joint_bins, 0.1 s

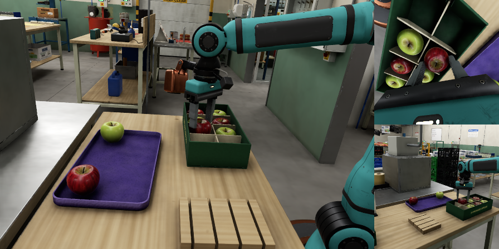R joints 8 -11 112 0 79 35, 535 -64 944, 0 0 -100, 67 74 0, 59. Camera 591 675 1238, -2 -92 -39, -100 -1 8

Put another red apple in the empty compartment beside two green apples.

128 128 130 128 126 128 131
